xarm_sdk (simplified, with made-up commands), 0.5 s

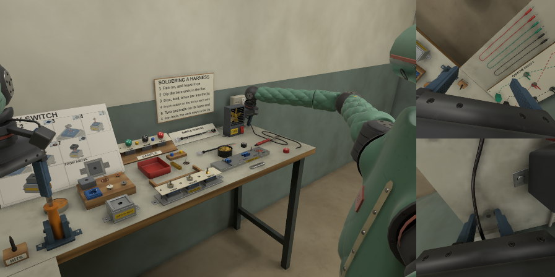R 599 -980 16, 19 -16 -97, 66 75 0, 39. L 754 311 262, 0 0 -100, 0 100 0, 110. Base. Camera 324 563 535, 30 -88 -37, -95 -31 -1
right.set_servo_cartesian([599.1, -980.5, 15.7, 179.9, 14.6, 138.8])
right.set_gripper_position(303)
left.set_servo_cartesian([753.6, 311.2, 262.3, 179.8, -0.1, -180.0])
left.set_gripper_position(850)
base.move(0.0, 0.0, 0.0)

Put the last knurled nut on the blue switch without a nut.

right.set_servo_cartesian([599.2, -980.7, 15.3, 180.0, 14.8, 138.8])
right.set_gripper_position(21)
left.set_servo_cartesian([753.5, 311.3, 262.4, 179.9, -0.1, -180.0])
